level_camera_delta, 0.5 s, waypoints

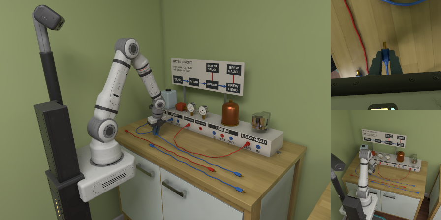R -93 604 1349, -15 97 21, 81 0 58, 14. Base. Camera 652, -2 32 95, 100 5 0

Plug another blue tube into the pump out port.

R524473540501545501486 B501500500
